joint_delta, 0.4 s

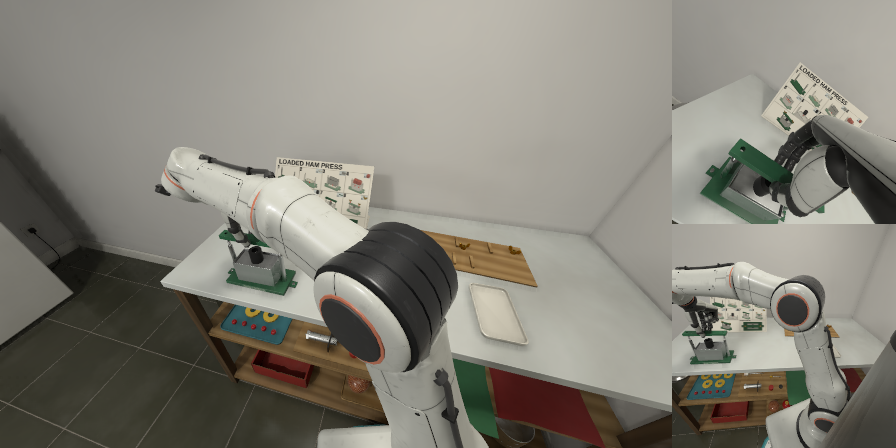R joints -46 17 80 -58 81 49, 582 382 185, 0 0 -100, 95 -30 0, 25, tips 22 43 176, 33 89 178, 9 90 177, -14 60 80, -31 60 72. Torso joints 403. Base. Camera 29 154 625, 81 -4 -59, -5 -100 0

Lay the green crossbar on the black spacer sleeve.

R501503511502486513485t502518495i499491497m499492497r500500500l501500500 B500500500
